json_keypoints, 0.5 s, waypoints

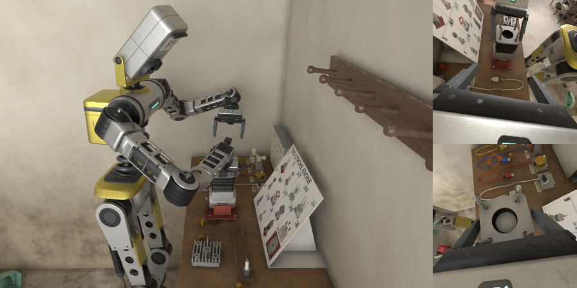R 350 78 161, -11 66 -74, 99 17 0, 108. L 346 286 250, 0 -77 -64, -100 0 0, 110. Base. Camera 522 -1214 830, -14 91 -38, 99 15 1
{"right": {"points": [363.2, -1.7, 250.0, 286.8, 66.8, 160.8, 412.9, 88.4, 161.0]}, "left": {"points": [346.3, 378.0, 327.6, 281.1, 286.4, 250.3, 411.1, 285.9, 250.5]}, "base": [0.0, 0.0, 0.000]}

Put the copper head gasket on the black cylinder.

{"right": {"points": [375.8, -57.0, 332.9, 298.5, 11.8, 244.7, 424.4, 34.4, 244.8]}, "left": {"points": [339.8, 381.6, 322.7, 277.1, 289.1, 244.4, 407.0, 293.1, 243.4]}, "base": [-0.3, 0.0, 0.000]}
